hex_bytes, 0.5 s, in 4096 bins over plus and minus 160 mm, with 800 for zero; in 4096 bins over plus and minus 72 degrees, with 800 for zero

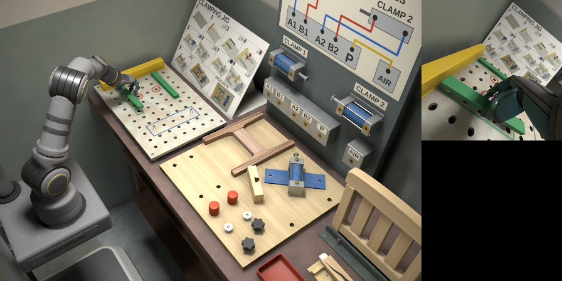R -317 1008 1247, -9 98 15, 86 0 51, 16, tips 11 24 104, 21 51 106, 3 54 105. Base. Camera 1078, 0 71 70, 100 0 0

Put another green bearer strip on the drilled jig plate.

7D67FA8EC7F87FD83DFDE800800800800800800800800800800800800
